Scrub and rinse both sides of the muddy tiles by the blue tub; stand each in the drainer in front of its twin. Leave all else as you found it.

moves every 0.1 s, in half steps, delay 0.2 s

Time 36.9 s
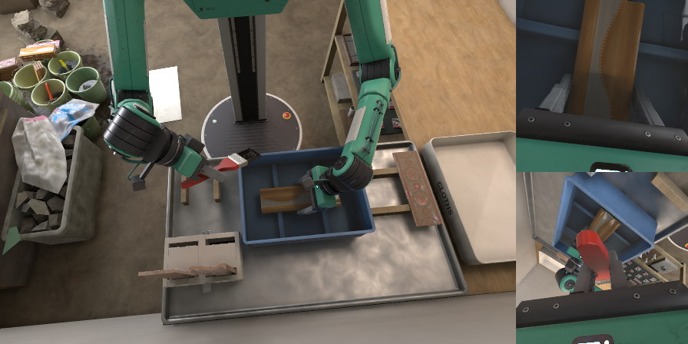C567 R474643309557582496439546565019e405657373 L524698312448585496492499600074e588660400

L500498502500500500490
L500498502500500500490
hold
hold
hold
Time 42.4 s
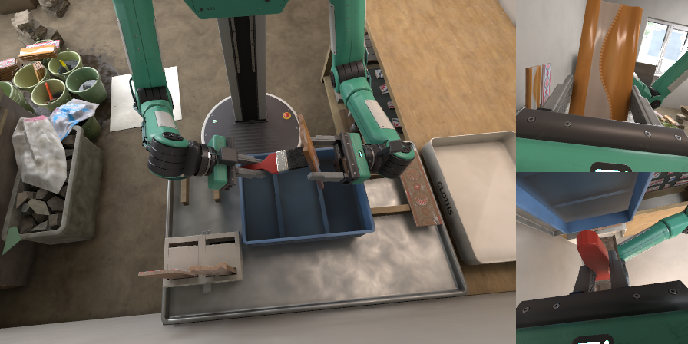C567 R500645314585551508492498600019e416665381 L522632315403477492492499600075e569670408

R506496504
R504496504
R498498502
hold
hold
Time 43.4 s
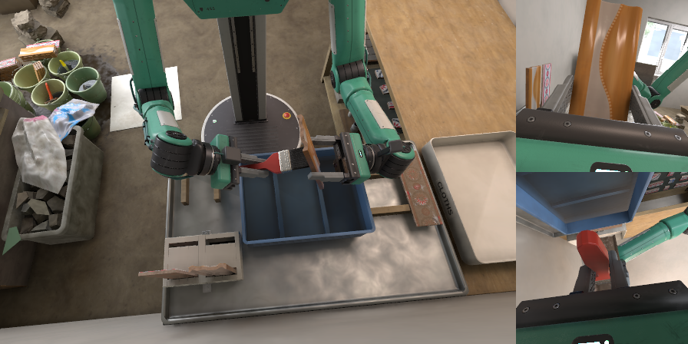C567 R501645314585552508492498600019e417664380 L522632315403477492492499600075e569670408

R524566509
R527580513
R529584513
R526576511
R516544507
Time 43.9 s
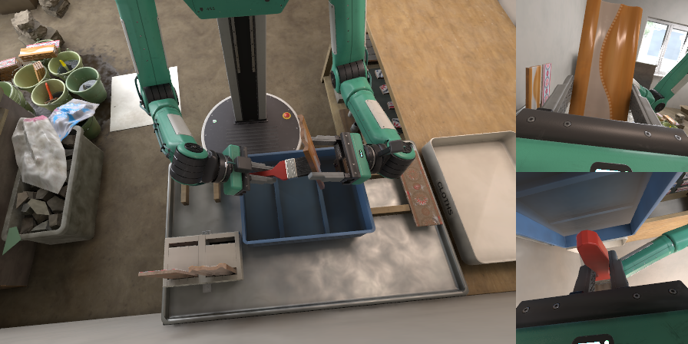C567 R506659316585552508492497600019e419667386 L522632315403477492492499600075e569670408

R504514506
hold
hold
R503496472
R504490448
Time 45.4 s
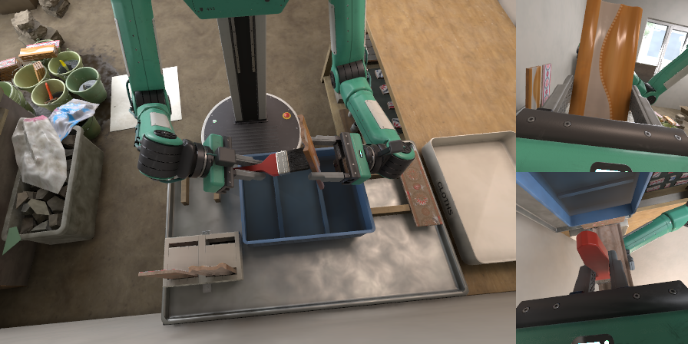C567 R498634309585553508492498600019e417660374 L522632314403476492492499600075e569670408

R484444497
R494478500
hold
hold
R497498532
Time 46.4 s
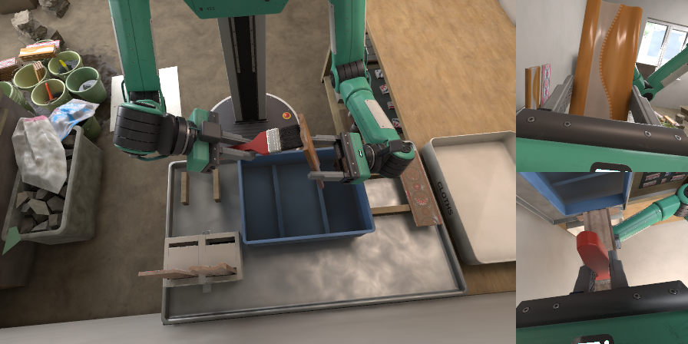C567 R495625315585552508492498600019e415657371 L522632315403476492492499600075e569670408

R530590501
R530592505
R530592511
R529590515
R529586515
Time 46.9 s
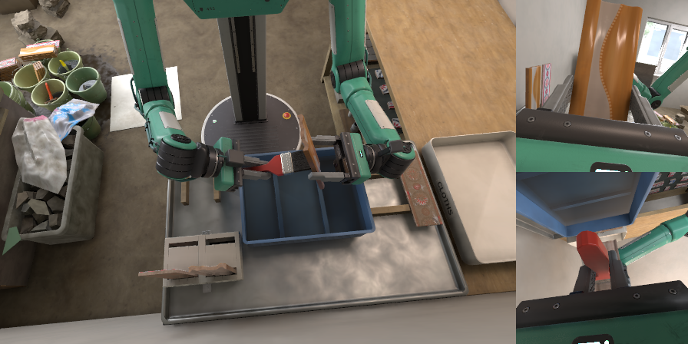C567 R503651315585552508492497600019e417665382 L522632315403477492492499600075e569670408

R528580507
R519550479
R508508454
R491460464
R476424491
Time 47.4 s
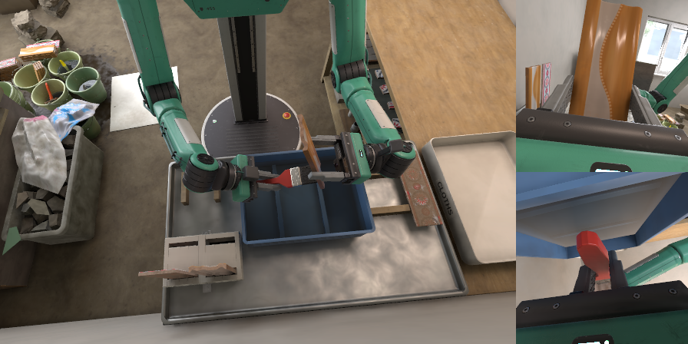C567 R510670313585552508492497600019e420668388 L522632315403477492492499600075e569670408

R468406505
R466400507
R468402505
R468400501
R468400495
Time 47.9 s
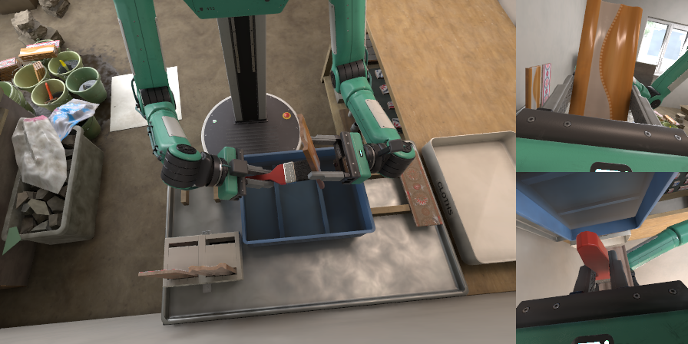C567 R503650310584553507493498600019e418664380 L522632315403477492492499600075e569670408

R470400491
R470402491
R472410499
R479444527
R490482550
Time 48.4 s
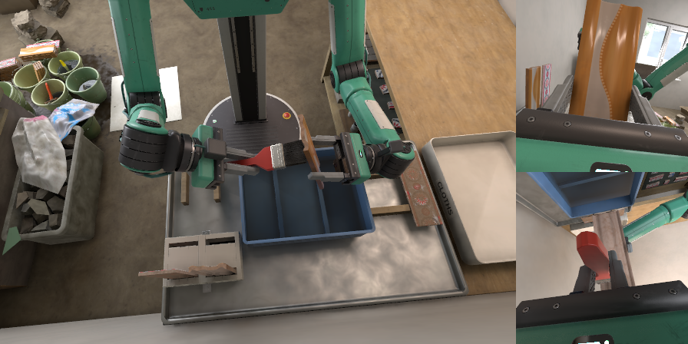C567 R495625308585553508493498600019e416656369 L522632315403476492492499600075e569670408

R508532540e503530538
R523570515e510532542
R530588501e510530542
R530590497
R528590501
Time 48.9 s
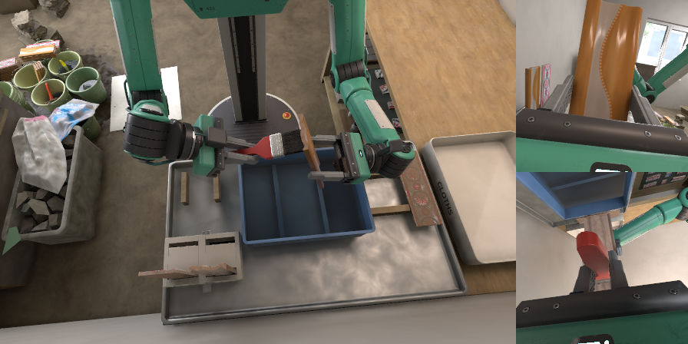C567 R497630315585552508492498600019e416659373 L522632315403476492492499600075e569670408

R530592505
R530590509
R531590513
R529590515
R527578513
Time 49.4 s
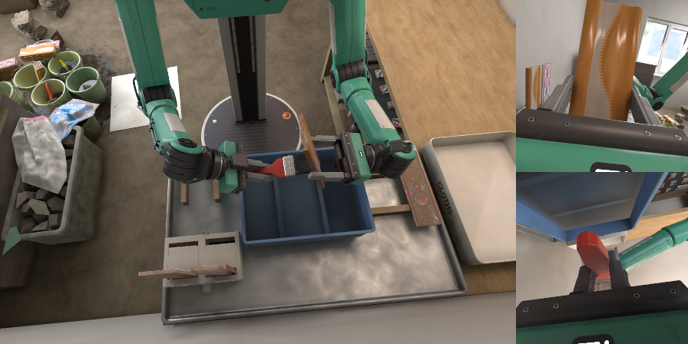C567 R505656315585552508492497600019e418666384 L522632315403477492492499600075e569670408

R516546507
R504514504
hold
hold
R503496474
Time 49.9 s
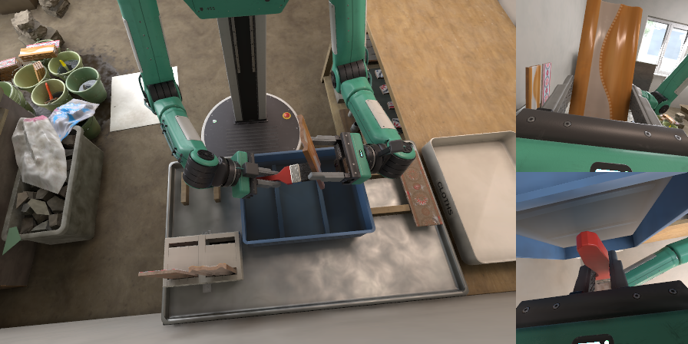C567 R509670317585552507493498600019e420669391 L522632315403477492492499600075e569670408

R504490450
R493460462
R478426489
R468404503
R466402509
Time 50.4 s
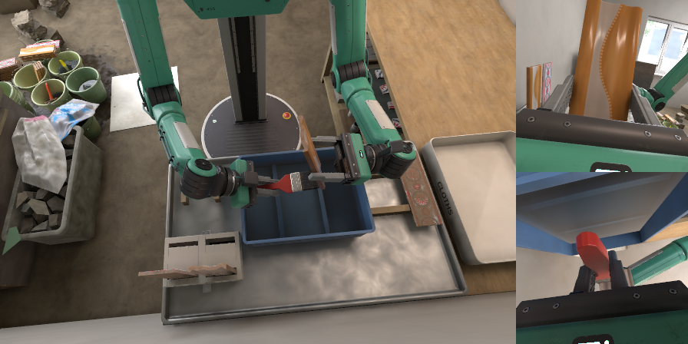C567 R508665310584553508492498600019e421666384 L522632314403477492492499600075e570670408

R468402505
R468400499
R470402495
R470404491
R472406491
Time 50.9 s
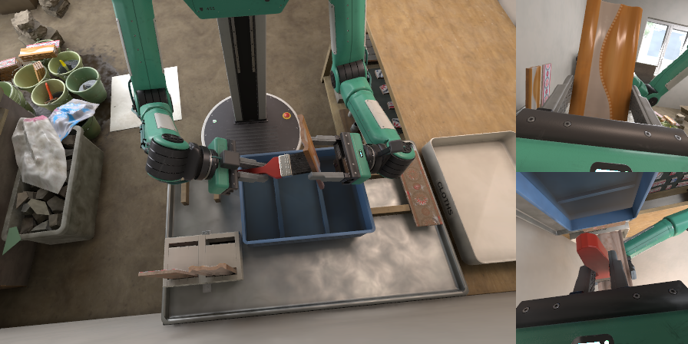C567 R500639310584553507493498600019e418661376 L522632314403476492492499600075e569670408

R472412497
R479444525
R490484550
R508534540
R523570515
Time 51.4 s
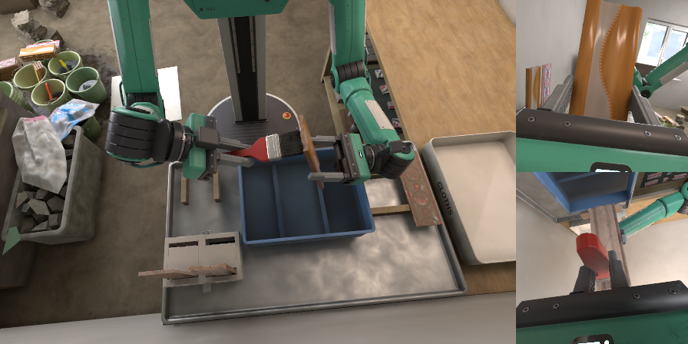C567 R493620312585553507493498600019e416654367 L522632314403476492492499600075e569670408

R530586499
R530590497
R530592501
R530592507
R530590511
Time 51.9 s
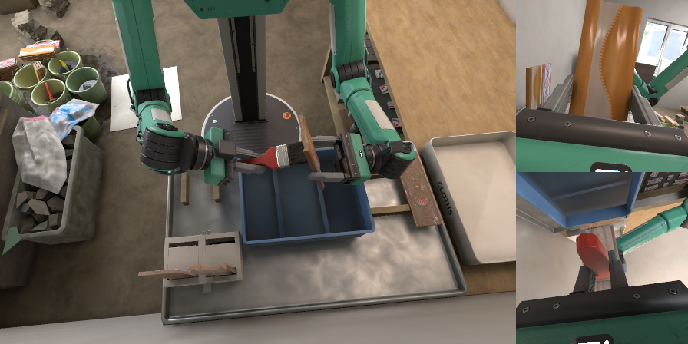C567 R500641314585552508492497600019e416662377 L522632314403476492492499600075e569670408

R529588513
R529588513
R528582507
R519548479
R508508456
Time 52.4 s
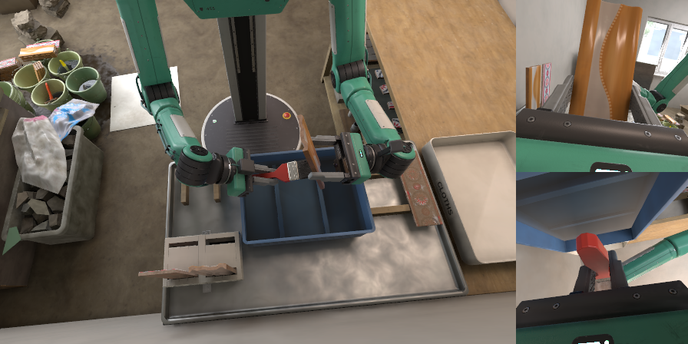C567 R507663316585552508492497600019e419668388 L522632315403477492492499600075e569670408

R491460464
R476424489
R468406505
R466402509
R466400505
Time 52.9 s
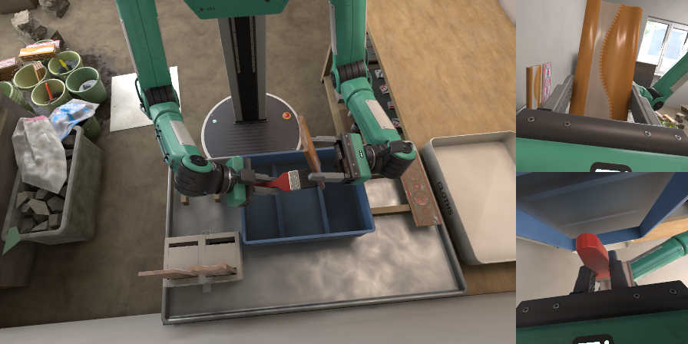C567 R507660310584553507493498600019e420665383 L522632314403477492492499600075e569670408

R468402499
R470402495
R470402493
R470402493
R472410493
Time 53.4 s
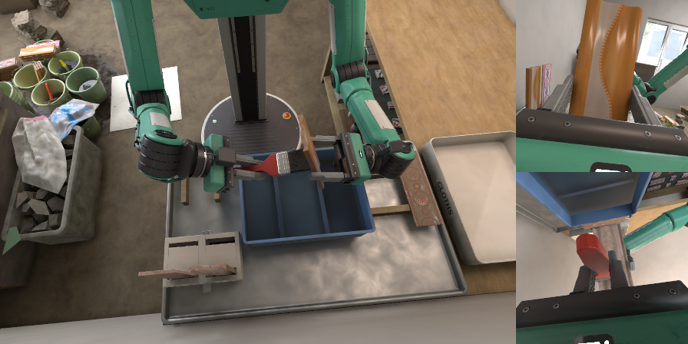C567 R498635309584553508493498600019e417660374 L522632314403476492492499600075e569670408

R482442497
R492478502
hold
hold
R486502501
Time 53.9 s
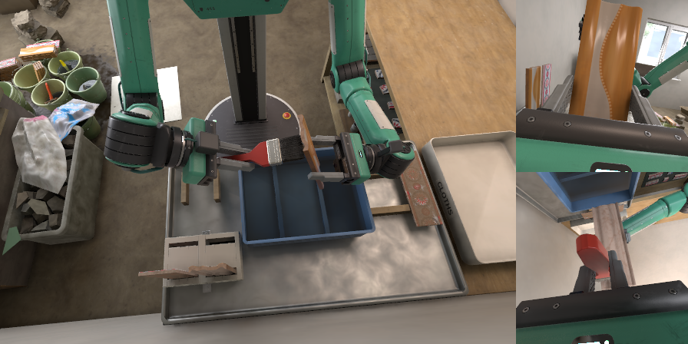C567 R494620308585553508493498600019e416653365 L522632315403476492492499600075e569670408

R468506499
R438516496
R416522495498498500500e426500513 L498498502
R408526500488492506500e412492511 L498504502500500496500
R414526505480486511500e408482508 L498512500502500488500
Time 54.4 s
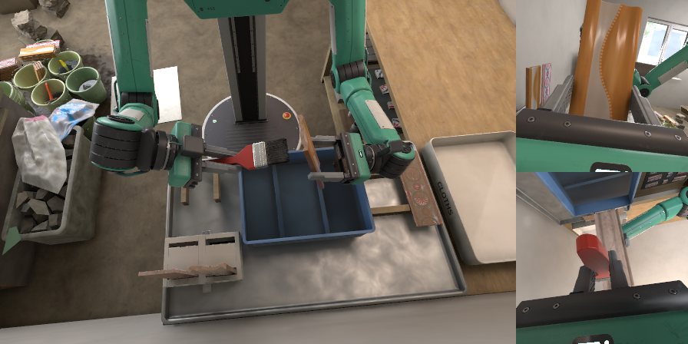C567 R487622307585553507493498600019e411654367 L522632315403477492492499600075e569670408

R432520511474482513500e414474503 L502524500501500478500
R448516510473480515500e434474501 L506536500503500472500
R460512512473480515500 L506542498503500468500
R466512511475480515500e454476498 L506544498503500464500
R468512511475480517500e444468498 L506544498503500462500
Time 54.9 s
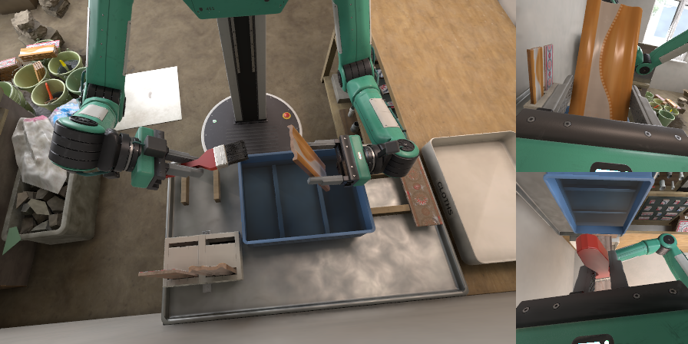C567 R465629308577563507477517596019e388650370 L523639314400495492492499600075e575668408

R466510511473480515500e450472502 L506546498503500462500
R466508511473480515500 L506546498503500464500
R468508511473480515500 L508544498503500464500
R468510511473480515500 L508546498503500464500
R468510511475480515500 L506550500505500464500
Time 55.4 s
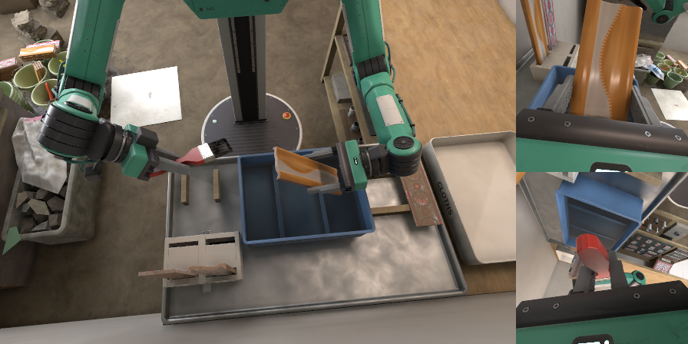C567 R456632311565576503456535583019e376643371 L524653313405530492492499600075e585664406

R466508509475480515500 L504552500505500464500
R466508509473480515500 L502552498503500462500
R468510509473480515500 L500556500503500464500
R468508509473480515500 L498558500503500464500
R468508509473480515500 L496562502503500464500
